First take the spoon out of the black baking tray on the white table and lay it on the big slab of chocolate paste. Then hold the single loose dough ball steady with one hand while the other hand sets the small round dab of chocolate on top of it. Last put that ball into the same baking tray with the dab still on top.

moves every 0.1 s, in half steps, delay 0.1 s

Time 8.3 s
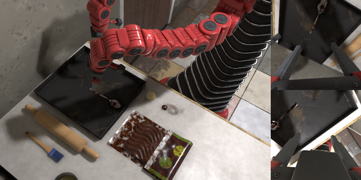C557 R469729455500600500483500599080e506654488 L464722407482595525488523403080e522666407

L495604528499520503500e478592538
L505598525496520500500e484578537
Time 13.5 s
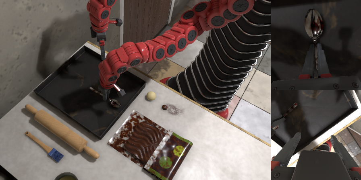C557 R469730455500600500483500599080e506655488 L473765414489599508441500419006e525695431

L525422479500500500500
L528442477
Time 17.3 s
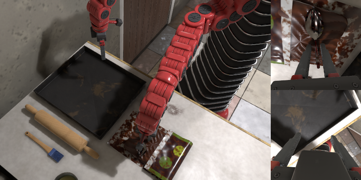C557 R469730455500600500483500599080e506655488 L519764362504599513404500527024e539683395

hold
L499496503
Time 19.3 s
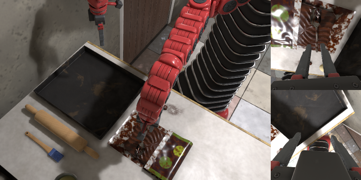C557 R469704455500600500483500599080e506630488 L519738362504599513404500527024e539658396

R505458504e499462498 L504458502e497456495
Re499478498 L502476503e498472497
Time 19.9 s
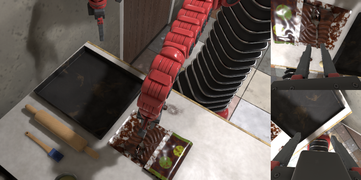C557 R469699455500600500483500599080e506623488 L519734362504599514404500527024e539652395

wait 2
L503496501e504518495
Le508528493
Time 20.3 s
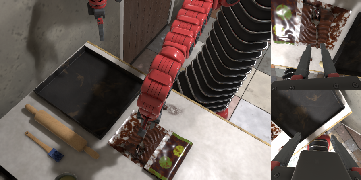C557 R469699455500600500483500599080e506623488 L519733362504599513404500527024e539652395

Le515538494
Le515534494
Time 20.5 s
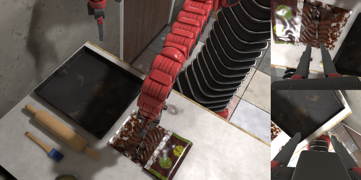C557 R469699455500600500483500599080e506624488 L519733362504599513404500527024e540655395

R505496504 Le515534489
L501498506e513528490
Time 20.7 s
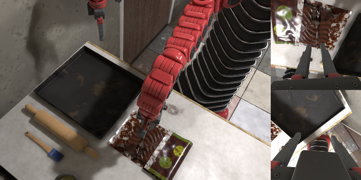C557 R469699455500600500483500599080e506624488 L519733362504599513404500527024e542659395

Le512524489
Le510520490
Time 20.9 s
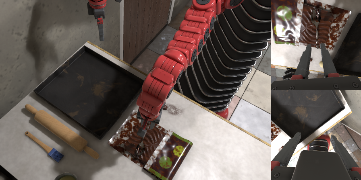C557 R469699455500600500483500599080e506624488 L519733362504599513404500527024e544661394

Re499518498
hold
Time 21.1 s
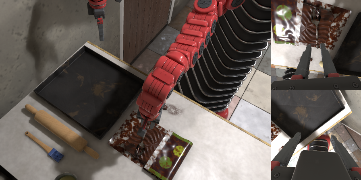C557 R469699455500600500483500599080e506624488 L519733362504599513404500527024e545663393

Re502534499 Le493492500
Re501532495
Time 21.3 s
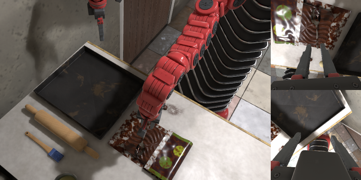C557 R469699455500600500483500598080e506627488 L519733362504599513404500528024e545662393

R505504504499500503480 L505500509500502500516
R515520503499496505500 L514508524500504500500
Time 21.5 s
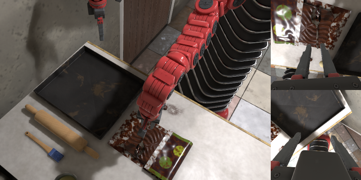C557 R469699455500600500483500599080e506632488 L519733362504599513404500527024e545663393

R530542499498492508500e524570518 L525520543498506501500e538544526
R545564495494490513500e548594519 L540532565498510501500e563554542
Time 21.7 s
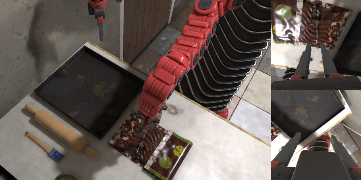C557 R470701455498600500482500598065e509639489 L520735364504599513404500529039e548667395

R556576493493488516500 L548536576497512502500e585550539
R561580490489488518500 L553538580497514502500
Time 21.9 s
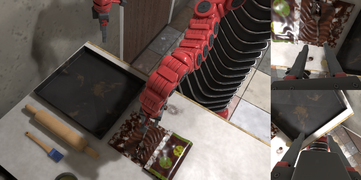C557 R474707454494600499479500598060e514648491 L523738369504599512405500532040e556671399

R562580487489486518500 L556540581498514501500
R562580483488486519500e630604478 L557544587500516500500
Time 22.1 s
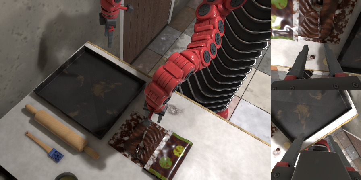C557 R479715453489599495475502597060e524657490 L528741376504599510406500535040e566675400

R566584483489486520500e645606463 L558548593500516500500
R573586486490486522500e657608460 L557550599500516500500e588554521
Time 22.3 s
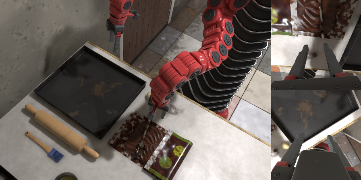C557 R485721451484598490470504595060e536666487 L533745383504600509408500540040e575679402

R582586483490484527500 L558550601501516502500
R593582474489482529500 L555546591502514503500
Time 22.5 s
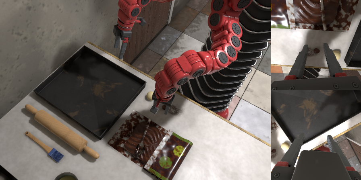C557 R491729449479597486466506594060e550675484 L538750392505600507411501545040e582684404

R599574464488480532500e663580499 L540542565
R603564455488480532500e652582512 L525538539501504502500
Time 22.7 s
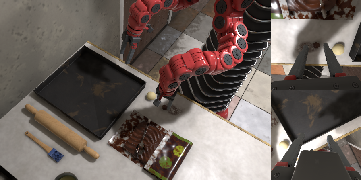C557 R499737447472594481460506592060e565682484 L542755400505600507413501549040e588687407

R606552448487480533500 L509524516
R608546443487478533500
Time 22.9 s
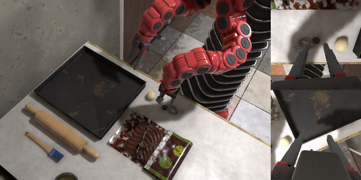C557 R508742443465590476454506589060e577689485 L544758403504600507413500550040e589689408

R610540439485478534500
R611542441486478531500 L501496502
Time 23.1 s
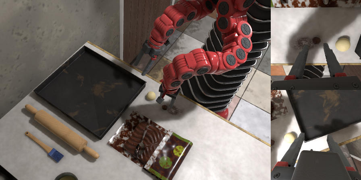C557 R517747438458586470448504585060e589693488 L544759403504600507413500550040e589689408

R609538440486480531500 L503496501
R597538444485482527500
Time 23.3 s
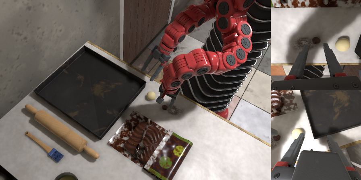C557 R526751433453581464442502582060e598697492 L544759403504600507413500550040e589689408

R562532451487486521500
R530532464491490512500
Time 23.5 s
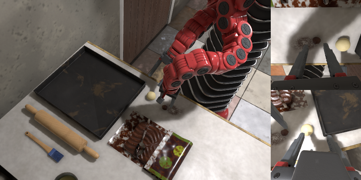C557 R534754428448575459438500579060e603700494 L544759403504600507413500550040e589689408

R505518481
hold
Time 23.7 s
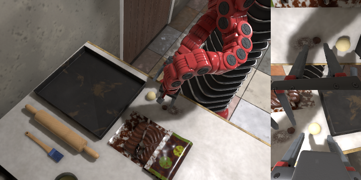C557 R536757425446572457437499577060e603703495 L544759403504600507413500550040e589689408

hold
R503498501
